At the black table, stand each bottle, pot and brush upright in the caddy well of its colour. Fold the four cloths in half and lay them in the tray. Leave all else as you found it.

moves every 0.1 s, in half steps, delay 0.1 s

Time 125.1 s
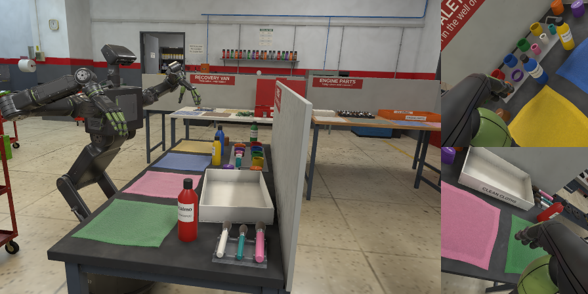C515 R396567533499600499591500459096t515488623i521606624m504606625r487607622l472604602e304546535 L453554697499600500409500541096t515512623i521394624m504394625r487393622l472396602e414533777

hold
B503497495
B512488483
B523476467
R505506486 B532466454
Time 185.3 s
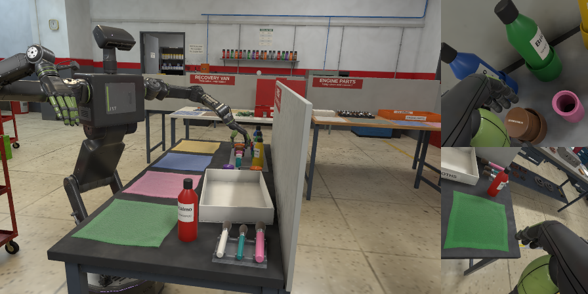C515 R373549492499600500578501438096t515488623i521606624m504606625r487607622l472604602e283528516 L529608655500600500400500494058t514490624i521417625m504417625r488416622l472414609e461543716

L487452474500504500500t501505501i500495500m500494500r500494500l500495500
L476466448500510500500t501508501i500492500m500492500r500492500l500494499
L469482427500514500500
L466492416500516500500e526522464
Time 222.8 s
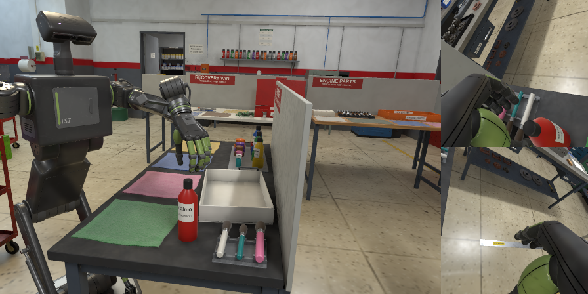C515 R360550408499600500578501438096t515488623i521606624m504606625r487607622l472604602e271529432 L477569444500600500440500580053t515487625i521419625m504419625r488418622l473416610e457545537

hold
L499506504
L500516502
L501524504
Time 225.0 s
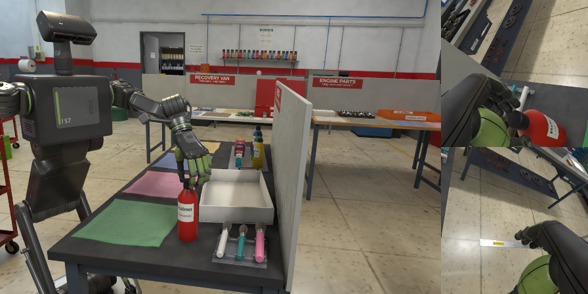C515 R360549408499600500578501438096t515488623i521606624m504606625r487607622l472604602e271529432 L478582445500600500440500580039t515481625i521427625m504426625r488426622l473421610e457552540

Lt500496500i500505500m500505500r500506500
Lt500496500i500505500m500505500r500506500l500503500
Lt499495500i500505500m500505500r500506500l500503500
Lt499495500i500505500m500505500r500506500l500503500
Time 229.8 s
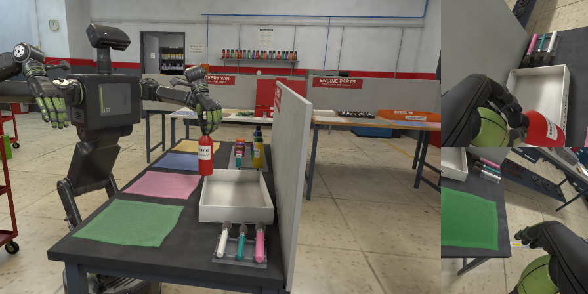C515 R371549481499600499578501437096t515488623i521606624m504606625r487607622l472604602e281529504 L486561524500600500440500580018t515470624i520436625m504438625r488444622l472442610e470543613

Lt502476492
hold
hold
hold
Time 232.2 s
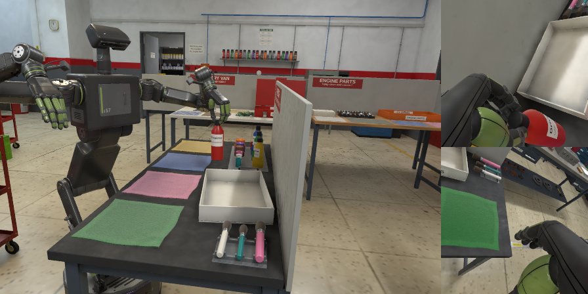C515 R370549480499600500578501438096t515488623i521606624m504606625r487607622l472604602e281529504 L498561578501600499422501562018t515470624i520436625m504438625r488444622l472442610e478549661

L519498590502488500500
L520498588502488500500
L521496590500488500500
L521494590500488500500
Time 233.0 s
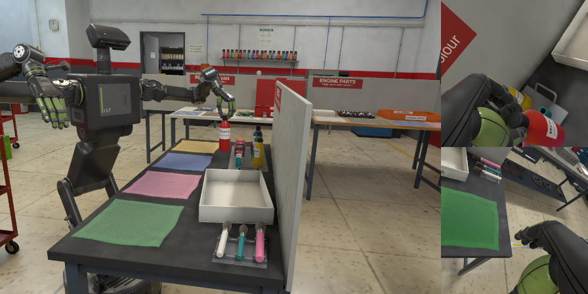C515 R370549480499600500578501438096t515488623i521606624m504606625r487607622l472604602e281529504 L507561616500600499412500547018t515470624i520436625m504438625r488444622l472442610e465543696

L522496585500488500500
L522496587500486500500
L524496587500486500500
L524496585500486500500
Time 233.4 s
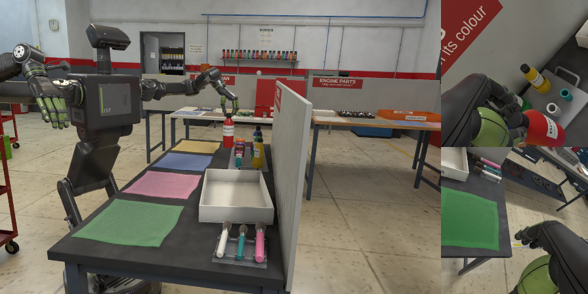C515 R371549480499600500578501438096t515488623i521606624m504606625r487607622l472604602e281529504 L512561636500600500407500538018t515470624i520436625m504438625r488444622l472442610e453532710

L524494585500486500500
L524496585500486500500e455466526
L524496585500488500500
L526496586500488500500
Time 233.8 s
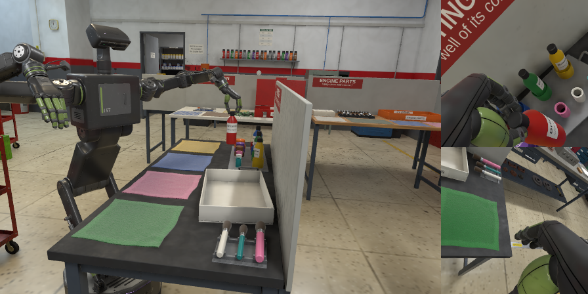C515 R370549480499600500578501438096t515488623i521606624m504606625r487607622l472604602e281529504 L517561654500600500404500528018t515470624i520436625m504438625r488444622l472442610e442522717

L526496586500486500500
L525494582500486500500
L530494577500488500500
L540494568502490500500
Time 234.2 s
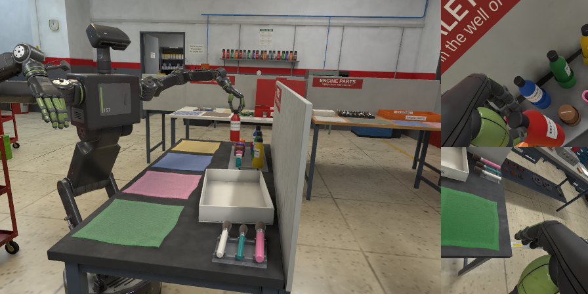C515 R370549480499600500578501438096t515488623i521606624m504606625r487607622l472604602e281529504 L523561673500600500402500519018t515470624i520436625m504438625r488444622l472442610e435518720

L549496555502490500500
L560496542501492498500t501476491i500516495m500509497
L570494530500494498500
L576492522500496498500
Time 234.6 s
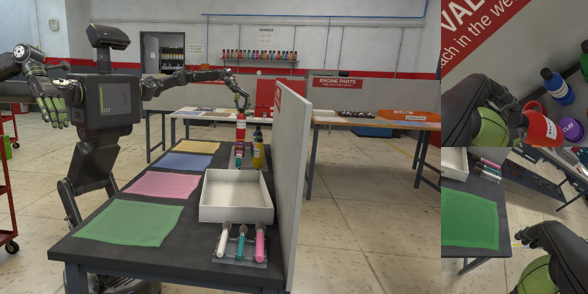C515 R370549481499600500578500438096t515488623i521606624m504606625r487607622l472604602e281529504 L533561686500600500401500512018t514470624i521436625m504438625r488444622l472442610e439521718

L575492512501496498500
L570492509
L559494505502498500500
L549498504502498500500
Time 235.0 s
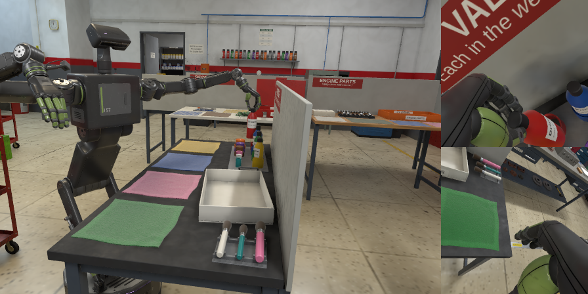C515 R371549480499600500578501438096t515488623i521606624m504606625r487607622l472604602e281529504 L550561690500600500400500509018t513469624i521436626m503437626r488444622l472442610e454533709

L529504501t504477492m501510496
L512510499
L502512500
L498510499
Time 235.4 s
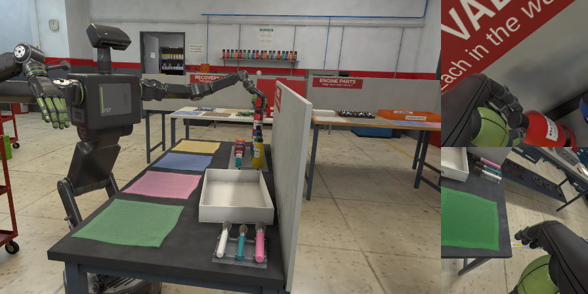C515 R371549480499600500578501438096t515488623i521606624m504606625r487607622l472604602e281529504 L557564691499600500400499508018t513470624i521436626m503437626r488444622l472442610e462539700

hold
hold
hold
L496494499
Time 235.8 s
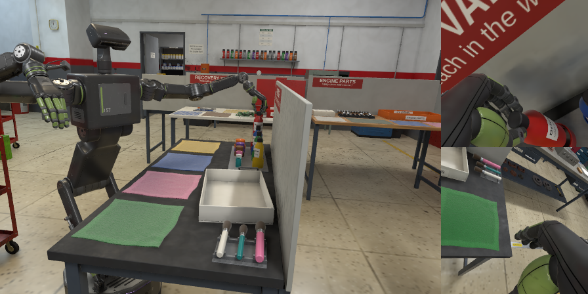C515 R371549480499600500578501438096t515488623i521606624m504606625r487607622l472604602e281529504 L557566691500600500400500508018t514470624i521436626m504437626r488444622l472442610e462539701

hold
L496498499
L493506498t504476492
L493512498
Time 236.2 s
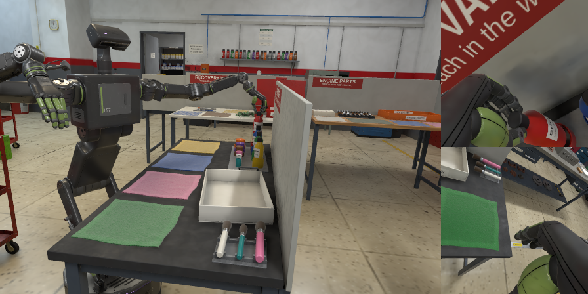C515 R371549480499600500578501438096t515488623i521606624m504606625r487607622l472604602e281529504 L557566691500600500400500508018t514470624i521436626m504437626r488444622l472442610e461539701

L495512497
L496512499
L496514499498500500500
L498514499
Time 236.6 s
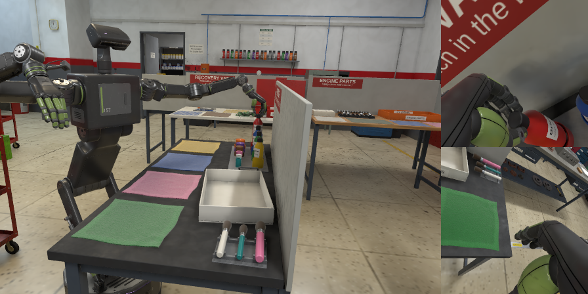C515 R371549480499600500578501438096t515488623i521606624m504606625r487607622l472604602e281529504 L557570691500600500400500508018t514470624i521436626m504438626r488444622l472442610e460539703

L498514499
L496512499
L496512499
L496514499
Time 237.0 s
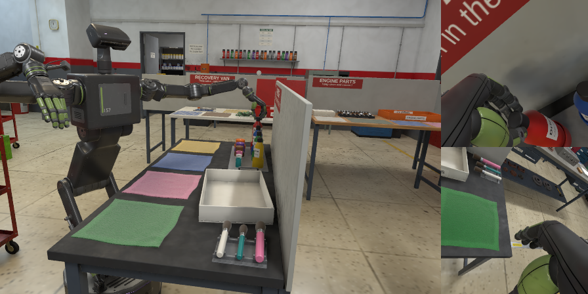C515 R371549480499600500578501438096t515488623i521606624m504606625r487607622l472604602e281529504 L557574691499600500400499508018t514470624i521436626m504438626r488444622l472442610e459539703

L498514499
L498512499t505476492
L498512499
L498506499
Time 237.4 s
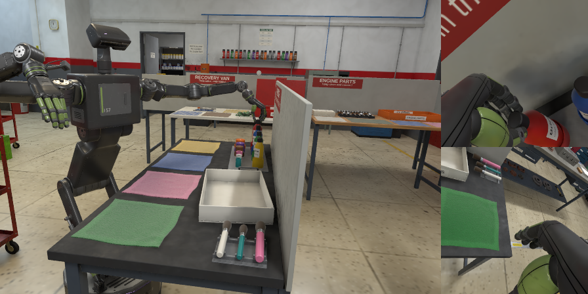C515 R371549480499600500578501438096t515488623i521606624m504606625r487607622l472604602e281529504 L557579691499600500400500508018t515470625i521436626m504438626r488444622l472442610e458540704

L496500499
hold
hold
hold
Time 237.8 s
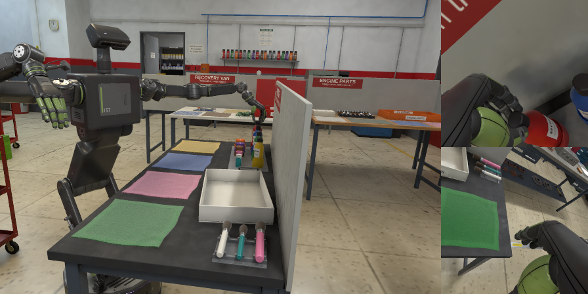C515 R370549480499600500578501438096t515488623i521606624m504606625r487607622l472604602e281529504 L557580691500600500400500508018t516470625i521436626m504438626r488444622l472442610e458540704

L500500498t501488496i500508497m500504498
Lt499500500i500501500m500500501
Lt500502500i500498500m500498500r500498500l500498500
Lt500504500i500496500m500496500r500495500l500495500
Lt501509499i500490499m500489499r500484500l499485500
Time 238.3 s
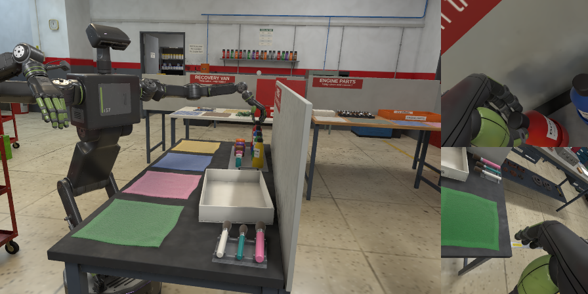C515 R370549480499600500578501438096t515488623i521606624m504606625r487607622l472604602e281529504 L557580691500600500400500508022t515472625i522435626m503437626r488443622l472441610e458540704

Lt500515500i500485500m501482499r500478500l499480500
Lt500511500i499489500m501486499l500484500
Lt499506500i499495500m500494500r500491499l501490499
Lt500501500
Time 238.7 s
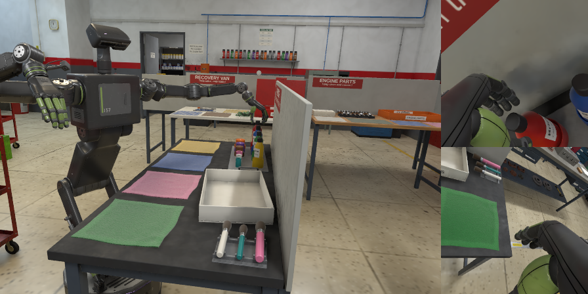C515 R370549480499600500578501438096t515488623i521606624m504606625r487607622l472604602e281529504 L557580690500600500400500508049t515485625i521421626m504420625r488422622l472421610e458540704

hold
Lm500501500
Lt500499500
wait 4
L497496497
hold
hold
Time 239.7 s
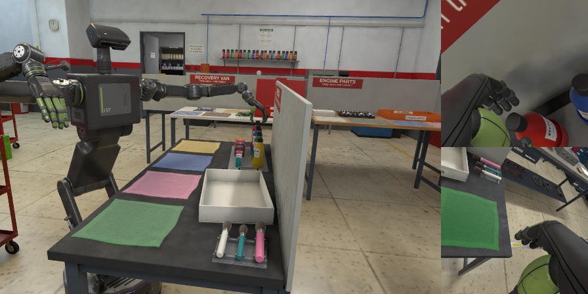C515 R370549480499600500578501438096t515488623i521606624m504606625r487607622l472604602e281529504 L557580690500600500400500508048t515485625i521421625m504422625r488421621l472419609e458540704

hold
L496486501
L496470501
L496454501
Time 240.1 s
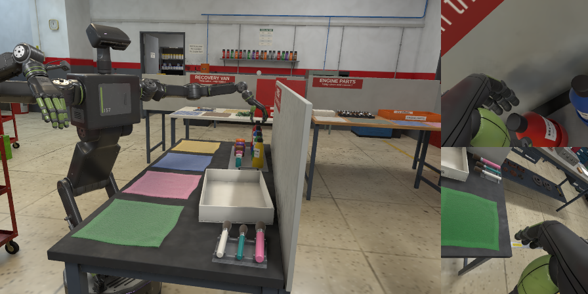C515 R371549480499600500578501438096t515488623i521606624m504606625r487607622l472604602e281529504 L556578690500600500400500508048t515485625i521421625m504422625r488421621l472419609e458540704

L493448498
L479452489501504498500
L463460476501510498500
L438474460499518496500
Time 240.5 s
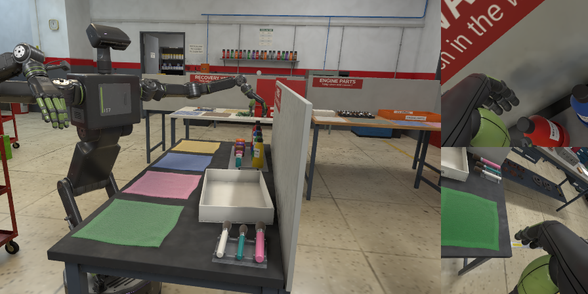C515 R371549480499600500578501438096t515488623i521606624m504606625r487607622l472604602e281529504 L554568689501600500401501510048t515485625i521421625m504422625r488421621l472419609e458538705

L420488444497524497500e435424554
L410498439497526497500e435426544
L411502436497526497500e439444534
L419504432497526497500
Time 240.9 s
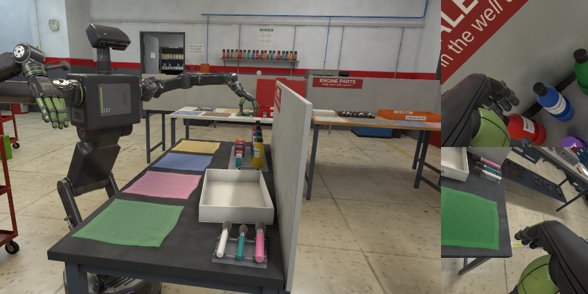C515 R370549480499600500578501438096t515488623i521606624m504606625r487607622l472604602e281529504 L538566677504600499404504527048t515485625i521421625m504422625r488421621l472419609e445524715

L427504426495528497500
L436504421495530497500
L446502419495530497500
L455504413495532497500
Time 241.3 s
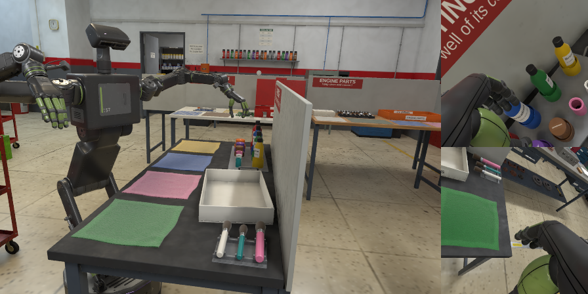C515 R370549480499600500578501438096t515488623i521606624m504606625r487607622l472604602e281529504 L522567658507600495413508549048t515485625i521421625m504422625r488421621l472419609e437517719

L463504406493534496500
L471506402493536496500
L475506401493536498500
L477506401493536498500
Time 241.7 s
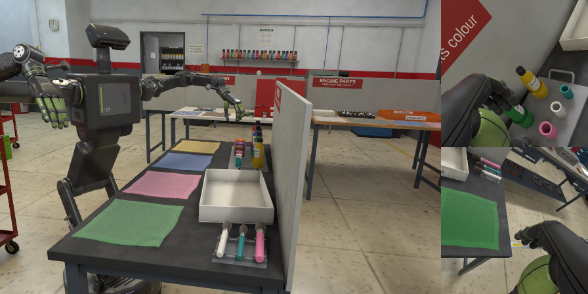C515 R370549480499600500578500438096t515488623i521606624m504606625r487607622l472604602e281529504 L517568640508599489427513567048t515485625i521421625m504422625r488421621l472419609e442521717

L477506401493534496500
L477506401493534496500
L477506401493536496500
L477506403493536496500
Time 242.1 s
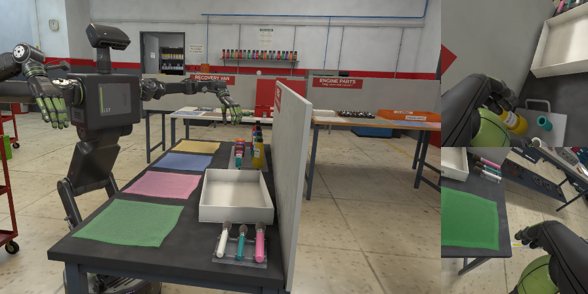C515 R370549480499600500578501438096t515488623i521606624m504606625r487607622l472604602e281529504 L512570618506598483447518583048t515485625i521421625m504422625r488421621l472419609e453532710

L477506401493536496500
L477504403493534496500
L477506403493534496500
L478506407493532496500
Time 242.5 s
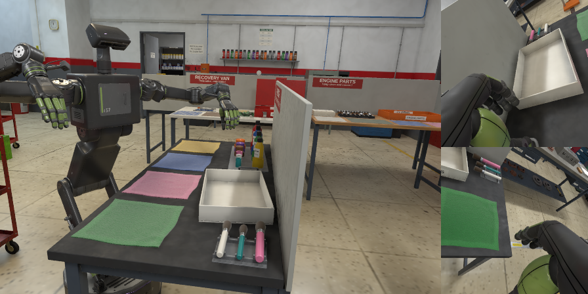C515 R370549480499600500578501438096t515488623i521606624m504606625r487607622l472604602e281529504 L507572596504597476471524593048t515485625i521421625m504422625r488421621l472419609e464545697

L478506413495530497500
L480502423495528497500e527524429
L482502430495526497500
L485502440495522497500
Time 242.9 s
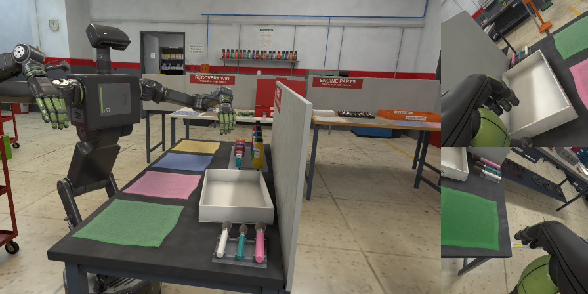C515 R370549480499600500578501438096t515488623i521606624m504606625r487607622l472604602e281529504 L503573577500596472493528596048t515485625i521421625m504422625r488421621l472419609e471554680

L487502450495518497500
L490502459495514497500
L492500467498512499500
L494500477498510499500
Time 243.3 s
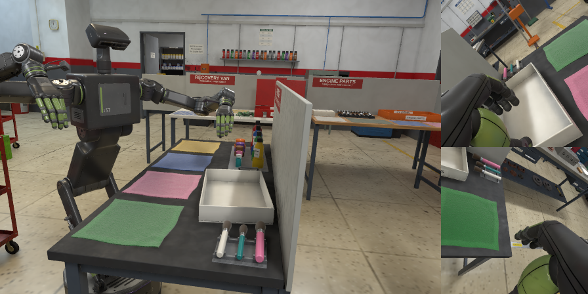C515 R370549480499600500578501438096t515488623i521606624m504606625r487607622l472604602e281529504 L500574566498595470506530595048t515485625i521421625m504422625r488421621l472419609e474557669

L496500485
L497498495500502500500
hold
hold
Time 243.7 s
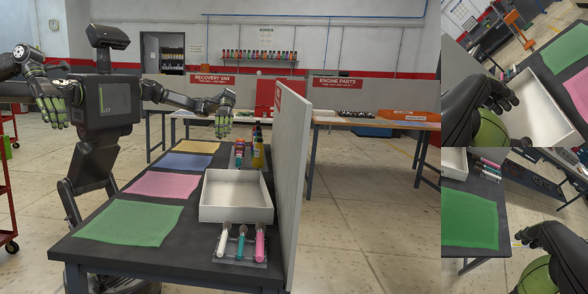C515 R370549480499600500578501438096t515488623i521606624m504606625r487607622l472604602e281529504 L500574563497595470510531595048t515485625i521421625m504422625r488421621l472419609e475558664

hold
hold
hold
L501500504
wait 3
B500499502
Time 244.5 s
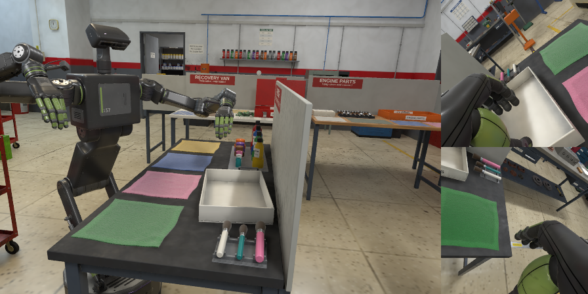C515 R370549480499600500578501438096t515488623i521606624m504606625r487607622l472604602e281529504 L500575563497595470510531595048t515485625i521421625m504422625r488421621l472419609e475558664

B500498508
B500495517
L499498502 B500491525
B500488534
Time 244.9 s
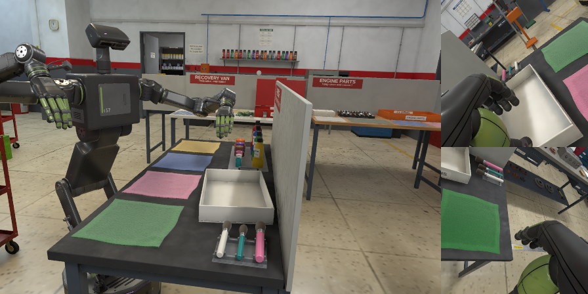C515 R374549480499600500580501440096t515488623i521606624m504606625r487607622l472604602e283529502 L501575567498595469507531595048t515485625i521421625m504422625r488421621l472419609e473558666

B500486542
B500484550
B500482556
B500480562
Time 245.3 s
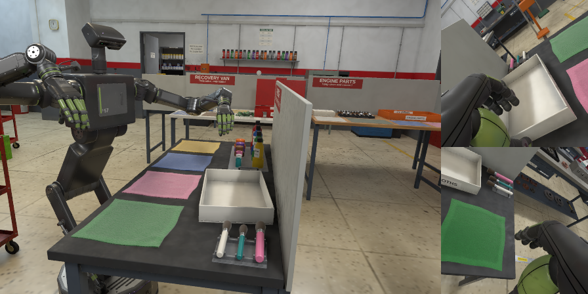C515 R388549478499600500587501451096t515488623i521606624m504606625r487607622l472604602e293529489 L502575581502595469494531595048t515485625i521421625m504422625r488421621l472419609e462558675

B500478567
B500476573
B500474577
B501474579
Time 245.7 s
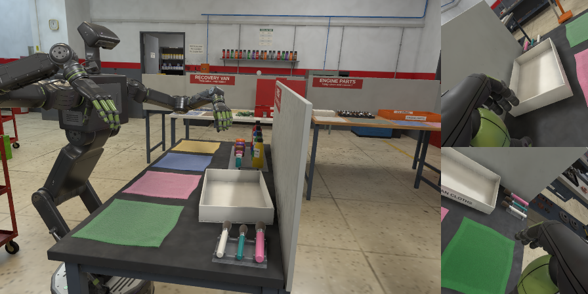C515 R410549479499600499596501471096t515488623i521606624m504606625r487607622l472604602e314529470 L500575604508595470474531592048t515485625i521421625m504422625r488421621l472419609e442558687

B501473582
B501473582
B500473582
B501473582
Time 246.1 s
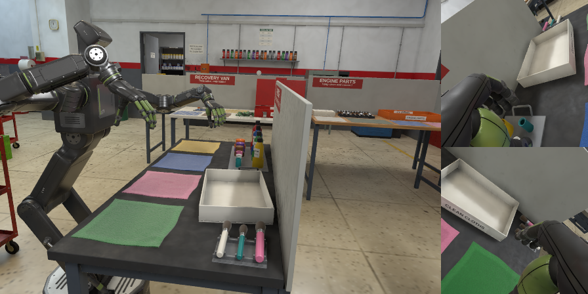C515 R435549485499600499600501495096t515488623i521606624m504606625r487607622l472604602e344529454 L491575628515595473453531583048t515485625i521421625m504422625r488421621l472419609e415558696

B501473580
B501474577
B500476574
B500478569
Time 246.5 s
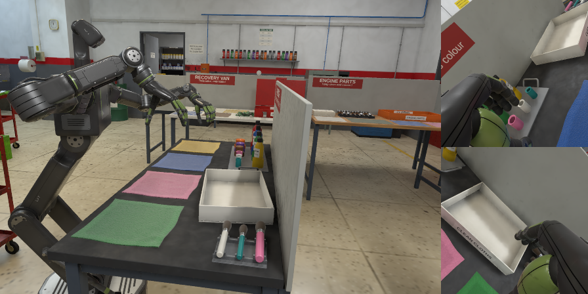C515 R457549498499600499598501519096t515488623i521606624m504606625r487607622l472604602e376529446 L478575650521595478435531569048t515485625i521421625m504422625r488421621l472419609e387558697

B500479564
B500481558
B500483552
B500485544
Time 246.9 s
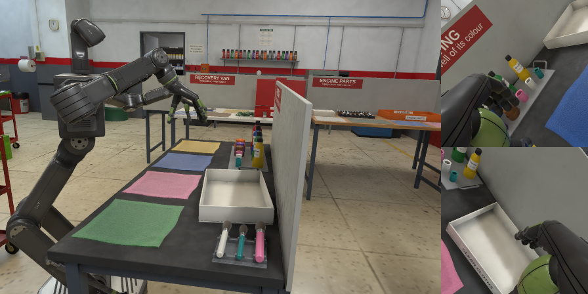C515 R471549511500600499593501537096t515488623i521606624m504606625r487607622l472604602e403529445 L463575665525595482423531556048t515485625i521421625m504422625r488421621l472419609e365558694

B500488536
B500491528
B500494520
B500496510
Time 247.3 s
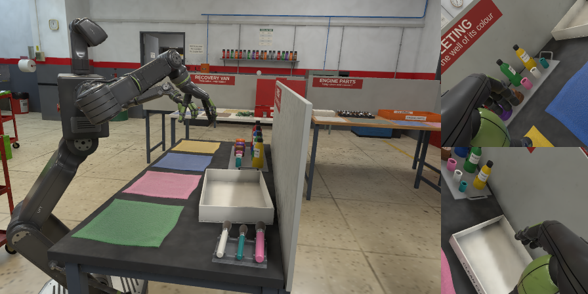C515 R478550519500600499589501546096t515488623i521606624m504606625r487607622l472604602e419529447 L455575671526595485417531547048t515485625i521421625m504422625r488421621l472419609e352558690

hold
hold
hold
hold
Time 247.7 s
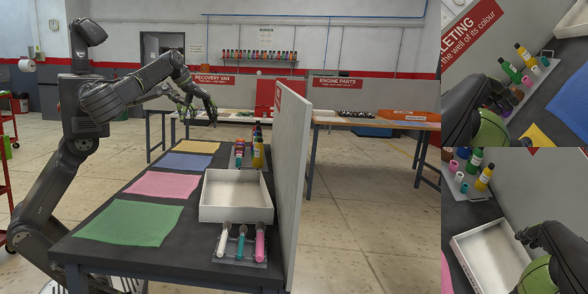C515 R479549520500600499588501547096t515488623i521606624m504606625r487607622l472604602e421529447 L454575672527595485417531547048t515485625i521421625m504422625r488421621l472419609e350558689

R501502489500502500500t500510501i500490501m500489500r500489500l500492504
R505506478500504498500t500512501i500488501m500488500r500488500l500491505
R509510465500506498500t500513501i500486501m500488500r500489500
R513516453499508496500t500512500i500489500m500488500r500489500l501493503
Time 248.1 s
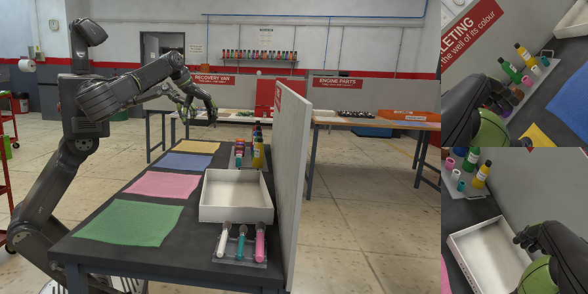C515 R480551517500600499589500545083t515498624i521595625m504596625r488596622l472597606e419527446 L454575672527595485417531547048t515485625i521421625m504422625r488421621l472419609e351558689

R517520444499512496500t500512500i500488500m500488500r500488500l501491503
R521522437497514497500t500512500i500490500m500488500r500488500l501490502
R522524432497514497500t500512500i500489500m500488500r500488500l500486501
R523526428499514494500t500506500i500494500m500493500r500493500l500492500
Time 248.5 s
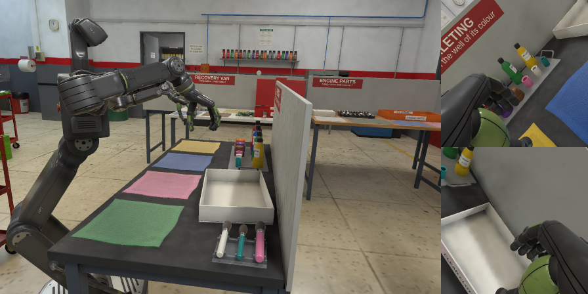C515 R485556504502600497593499538055t515512624i521581626m504582625r488583622l473586609e409523443 L454575672527595485417531547048t515485625i521421625m504422625r488421621l472419609e351558689

R523526428499514494500t500507499i500496499m500498499r500494500l500494500
R523524428497514497500t500501500i500496500m500496500r500496500l500497500
R523524430497512497500t500503500l500497500
R523524430497514495500t500505500i500496500m500498500
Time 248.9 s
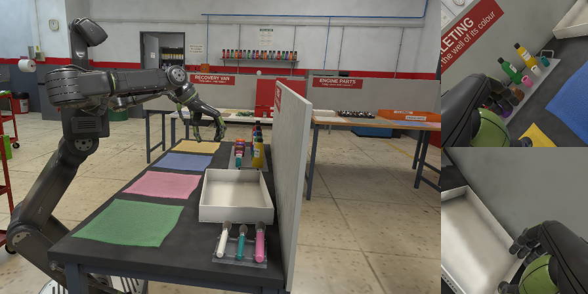C515 R490562489505600495596497528042t515518624i521575625m504576625r488575622l473577609e401519442 L454575672527595485417531547048t515485625i521421625m504422625r488421621l472419609e351558689

R521526430499514494500t501518497i500490498m500496499e485500498
R521524430499514496500t500503500i500498500m500498500e491504498
R523524430497514495500t500496500i500502500m500499500e493504498
R521526430497514495500i500506501
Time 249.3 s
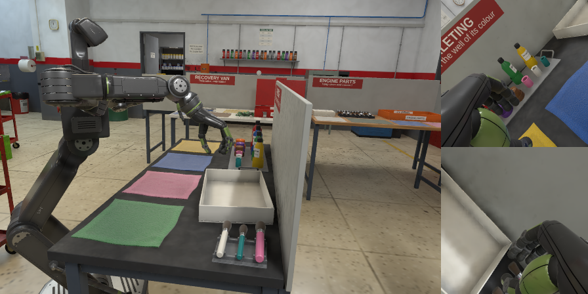C515 R496568473507600493598494518027t516528623i521569625m504572625r488574622l473576609e398519442 L454575672527595485417531547048t515485625i521421625m504422625r488421621l472419609e351558689

R521524430497514497500m500501500
R521524429497514497500
R523526430497514495500
R524526432497514495500
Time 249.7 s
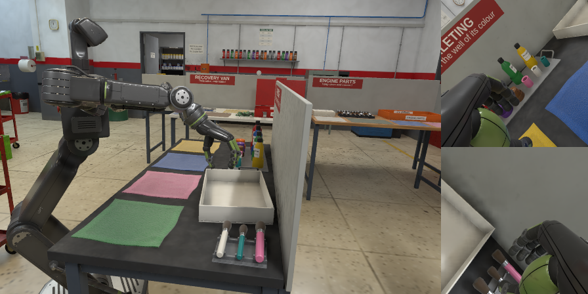C515 R501574458509599491599492508038t515520624i521573625m504573625r488574622l473576609e399519442 L454575672527595485417531547048t515485625i521421625m504422625r488421621l472419609e351558689

R525528436497512497500
R526532440497512497500
R528538447497512495500
R529542453497512495500
